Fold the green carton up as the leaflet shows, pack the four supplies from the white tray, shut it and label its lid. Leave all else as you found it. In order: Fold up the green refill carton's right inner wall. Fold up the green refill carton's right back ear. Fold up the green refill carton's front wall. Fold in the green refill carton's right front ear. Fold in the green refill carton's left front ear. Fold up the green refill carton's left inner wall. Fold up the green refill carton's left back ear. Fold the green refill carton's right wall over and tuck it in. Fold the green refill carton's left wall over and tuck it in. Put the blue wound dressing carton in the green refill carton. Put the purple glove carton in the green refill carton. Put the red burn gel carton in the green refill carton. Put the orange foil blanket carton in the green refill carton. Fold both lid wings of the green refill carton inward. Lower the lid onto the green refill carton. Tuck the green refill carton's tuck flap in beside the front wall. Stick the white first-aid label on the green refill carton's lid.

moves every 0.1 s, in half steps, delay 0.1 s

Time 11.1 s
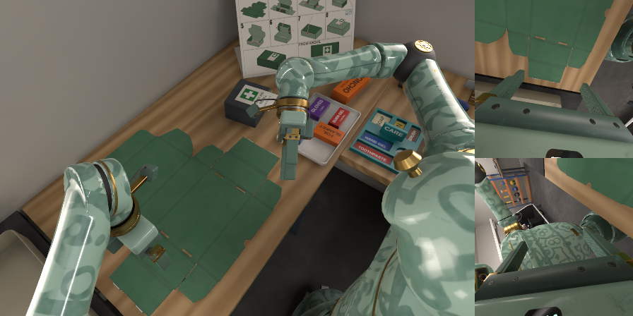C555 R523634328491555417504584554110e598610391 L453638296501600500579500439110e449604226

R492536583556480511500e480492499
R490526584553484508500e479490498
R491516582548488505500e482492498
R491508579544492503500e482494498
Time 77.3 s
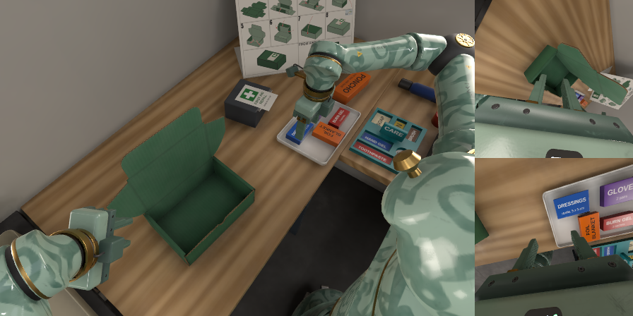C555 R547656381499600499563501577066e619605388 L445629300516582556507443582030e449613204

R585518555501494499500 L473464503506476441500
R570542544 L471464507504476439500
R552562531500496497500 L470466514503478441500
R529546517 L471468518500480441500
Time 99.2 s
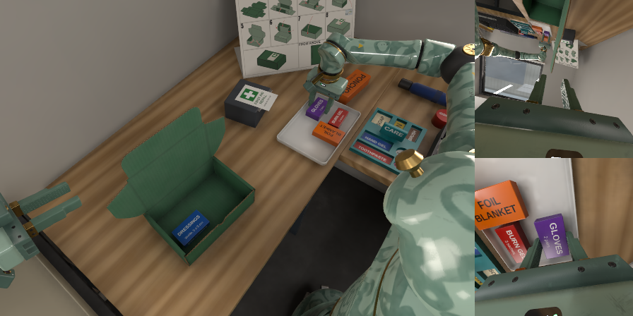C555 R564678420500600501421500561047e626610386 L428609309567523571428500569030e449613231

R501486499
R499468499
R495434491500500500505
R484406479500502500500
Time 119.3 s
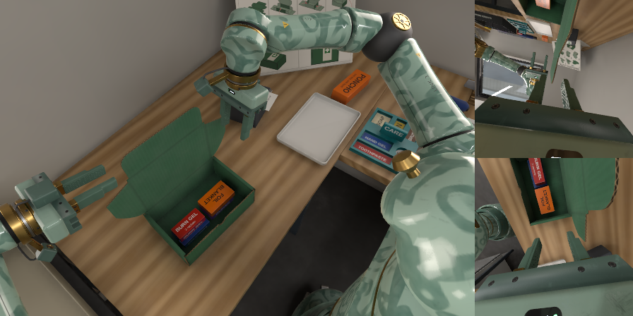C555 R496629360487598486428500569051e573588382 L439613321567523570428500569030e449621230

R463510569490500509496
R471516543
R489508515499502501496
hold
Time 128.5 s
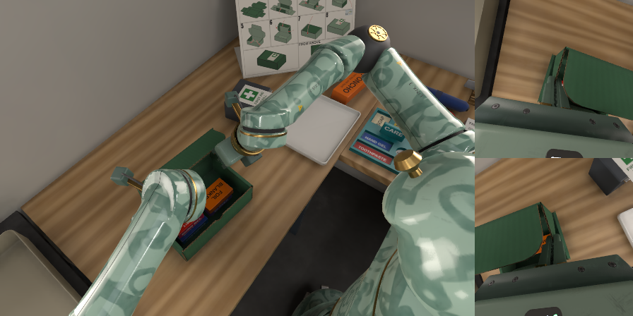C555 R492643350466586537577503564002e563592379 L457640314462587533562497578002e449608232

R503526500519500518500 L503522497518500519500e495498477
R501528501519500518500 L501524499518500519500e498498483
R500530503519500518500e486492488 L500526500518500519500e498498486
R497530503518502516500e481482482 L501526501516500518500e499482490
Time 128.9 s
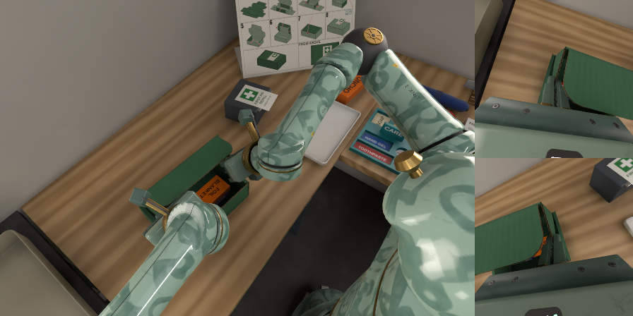C555 R492648349453572551576505565002e561592377 L457646314449572547563495577002e448608226

R497530503515500516500e478482479 L503524503516500515500e508440503
R497530503513500515500e472464466 L501524504516502515516e526386520
R498522504511500509500e476462468 L497518500509500510500e526392522
Re488482481 L496506496e521446511
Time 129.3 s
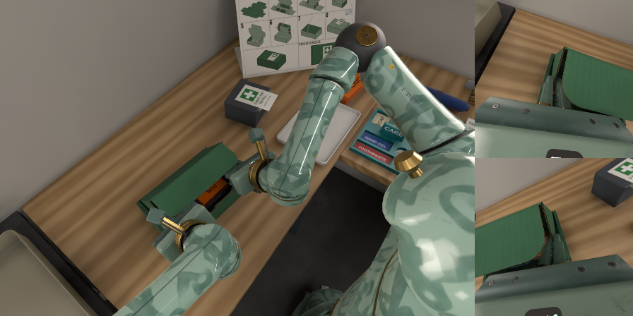C555 R492653350445560558576507565002e556585371 L457651315441560555564493576018e452591229

hold
hold
L513488488
L531468472
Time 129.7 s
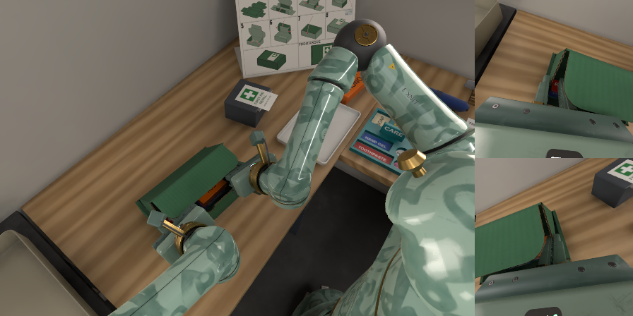C555 R492654350445560558576507565002e555585371 L457651314441560554564493577018e453589229

L516468453
L483480437e495494420
L453484443496502493500e496502398
L442476466494506484500
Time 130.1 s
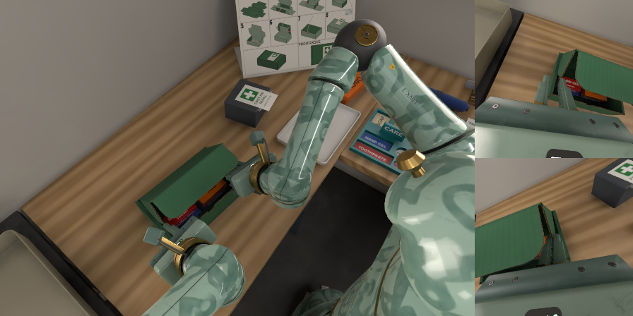C555 R492654350445560558576507565002e555585371 L455645302443562554564493576018e453586214

L443466487491508476500
L449466500489508470500
L458466514490510468500
L468466527492510467482
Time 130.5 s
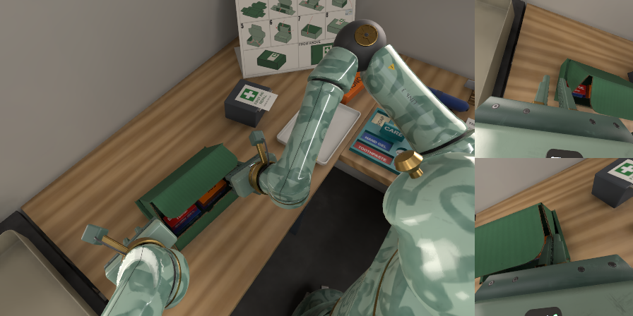C555 R492654350445560558576506565002e556585371 L445638301458574552567486573018e454587203

L477466537490510466500
L488470546490512466500
L503476548492512467500
L516484550492512467500
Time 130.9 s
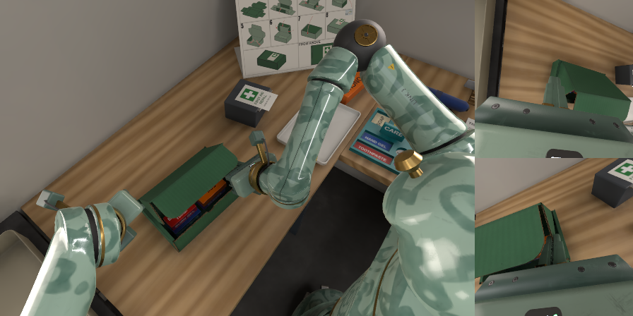C555 R492654350445560558576506565002e555585371 L441631310482585550568474569000e453586209

L527490548494512467500
L536496546494512467500
L541500542494512467500
L542502540494512467500
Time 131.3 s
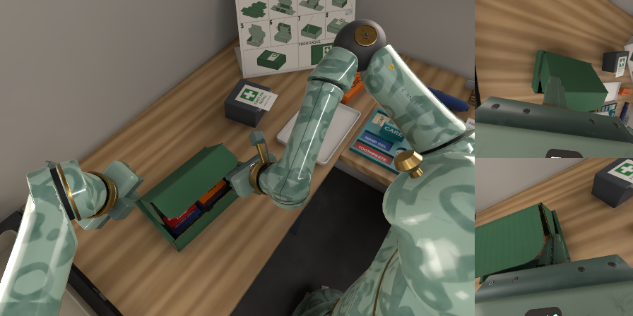C555 R492654350445560558576506565002e555585371 L449630321512589545565459564000e453588225

L543502539494512467500
L543504539494512467500
L549510545496508474500
L558518552498504483500
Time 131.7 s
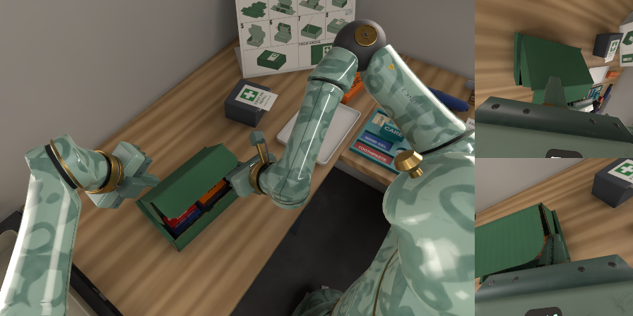C555 R492654350445560558576506565002e555585371 L458631330535585539560447560000e454592238

L553526546500502492500
L538534530
L519524512
L508512503
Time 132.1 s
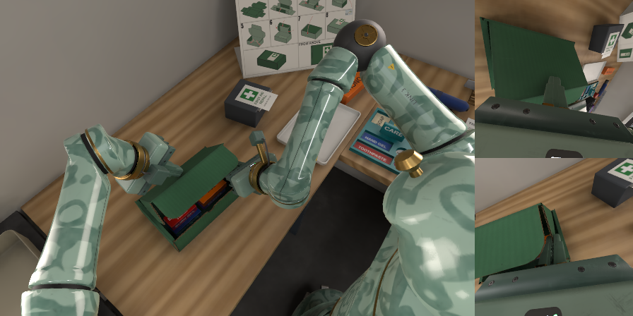C555 R492654350445560558576506565002e555585371 L466636337539583539558445560000e455595244

hold
hold
R499498499500500500516
hold
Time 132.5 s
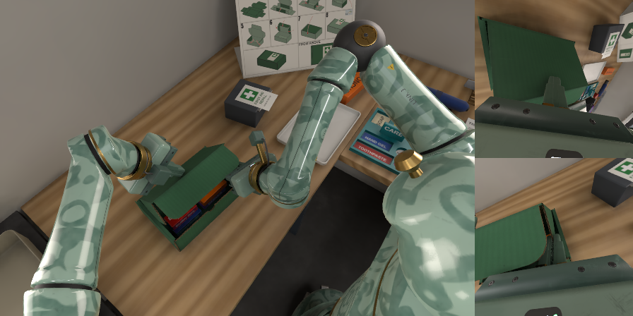C555 R492654350445560558576507565012e555585371 L467636337539583539558445560000e455596244

R500498500
hold
hold
R512484489e502474487
R530464473e508446476
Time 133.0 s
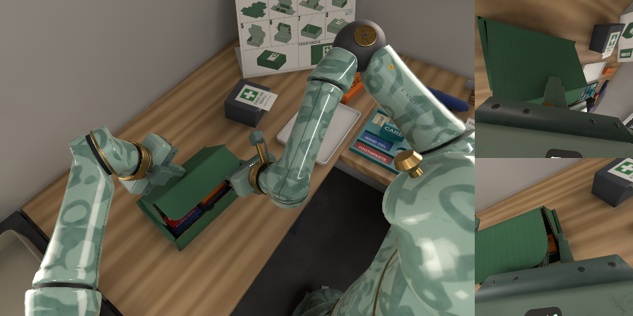C555 R492654350445560558576507565018e556585371 L467636337539583539558445560000e455596244

R550464487 L500500497
R564480517
R560494521485496492500
R548500497463490483500
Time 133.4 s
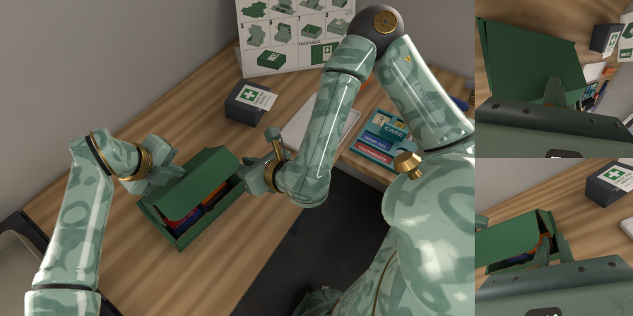C555 R501648349445560558576507565018e561577371 L467637337539583539558445560000e455596244

R538502476449486479500
R537504469446484479482e591544550
R534504466444484478500e580548541
R529504463443484479500e565550530
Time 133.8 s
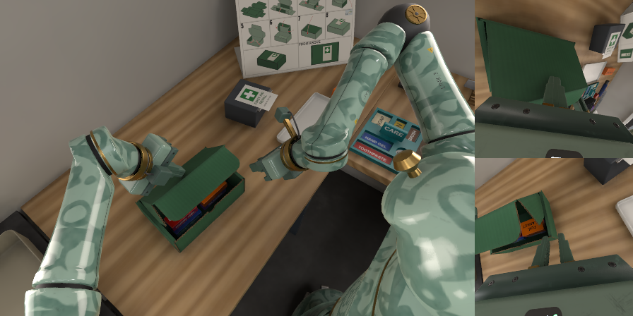C555 R511649345452584525571520568000e585587385 L467637337539584539558445560000e455596244

R517504460443484482500
R509504457443482482500
R490506450451484485500 L503508503
R470506443461486490500 L505518509
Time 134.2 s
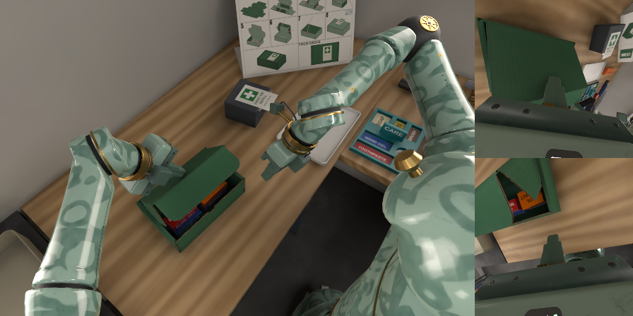C555 R514650336464592484567537564000e590597389 L467637337539584539558445560000e455596244

R451508437478488493500 L505528509
R435508432493490498500 L504532504
R421508431499494501500 L503534500
R415508439e401492460 L501534499
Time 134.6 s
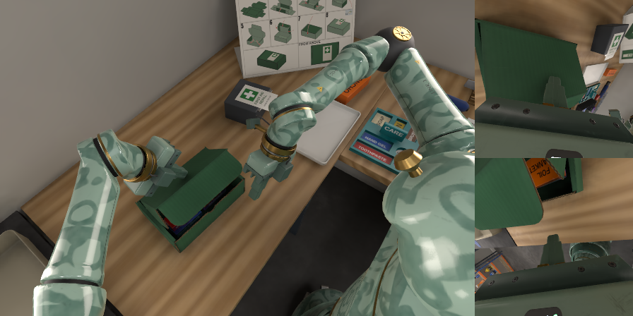C555 R502652323469590469563543564000e572599385 L467642339539584539558445560000e454599245

R431510468501500501500e431496468 L500526500e499506501
R456510499504500504500
R475516517505500509500
R481524520508500512500
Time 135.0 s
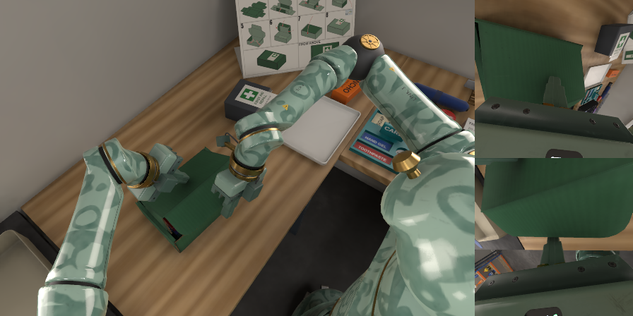C555 R490654318468590471562543565000e563599381 L467646339539583539558445560000e454600245

R478528523511500512500
R475526526514500512500
R472518528512500513500
R470512530512502513500
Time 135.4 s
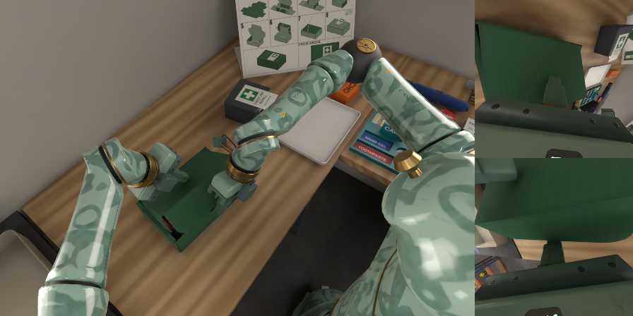C555 R485660323461589477559543569000e562601381 L467646339538583540558445560000e454600245

R476506524509502510500
hold
hold
hold
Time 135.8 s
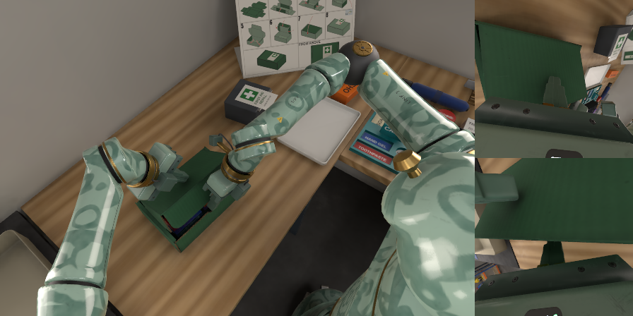C555 R482662326456588481557543570000e562602381 L467645339538583540558445560000e454600245

R500492500512500510500 L509516492
R500490500523498522500 L512526486
R500488500527498530500 L513534485
R501488499527500530500 L513536488
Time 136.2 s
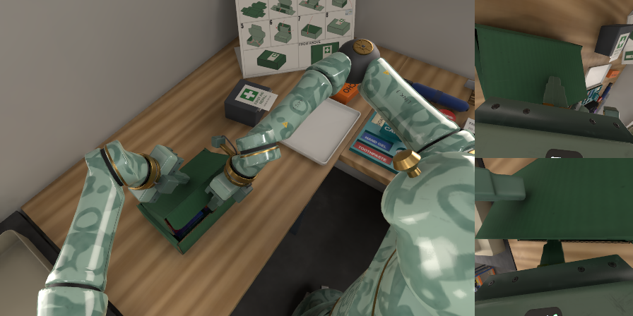C555 R482662326450586488553541574000e562600380 L467647338538583540558445560000e454600244

R509484489522502524500e493480493 L509536492
R523482484515502516500e498474491 L504532496
R551476502508500509500 L501534499
R577468525506498503500 L501532499
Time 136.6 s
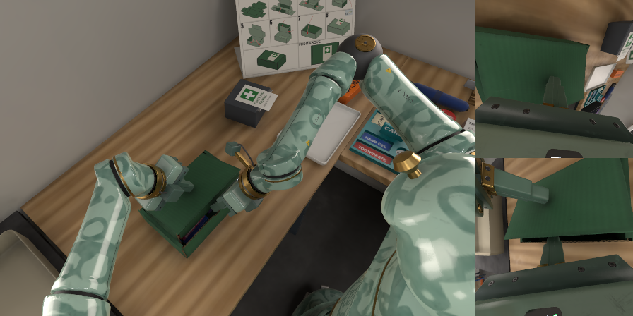C555 R484659324437577500547538580000e561597379 L469653336539583539558445560000e453603243

R583470549511490501500 L501532499
R571474566518478499500e613478532 L500526500
R560478575528466498500 L499520501
R554480580537458496500 L499516501
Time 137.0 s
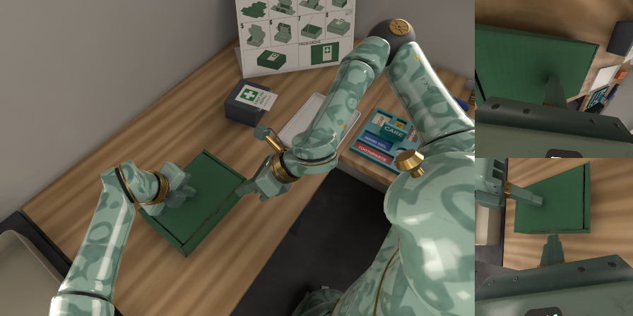C555 R501652335435576501536529588000e587591387 L469659336539583539558445560000e453606243

R550484582540456496500
R544488581541454498534
R543490583544456498500
R539492581547458498500
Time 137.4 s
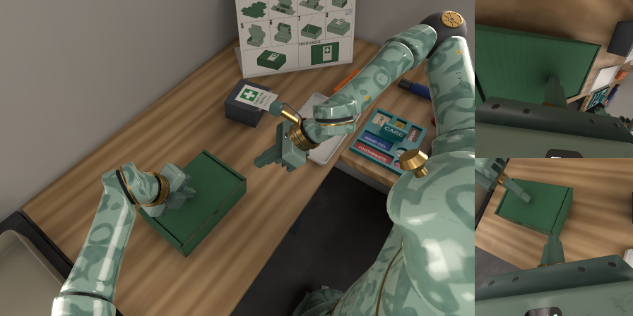C555 R510649350435576502509505599000e605592388 L469660336539583539558445560000e453607243

R536496578548462497500e573538493
R535498579548462494500e564546493
R533500581550464492500e557544491
R533500581550462492500e553538487
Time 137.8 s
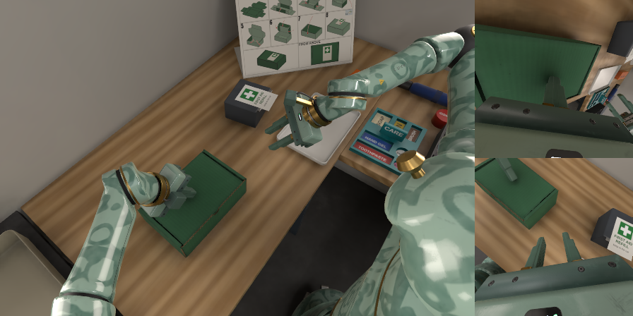C555 R519648367435576508479472594034e622599386 L469660336539583539558445560000e452607243

R533504581549462491500
R533504581550464490500
R532502579550464490500
R532502579549464488500
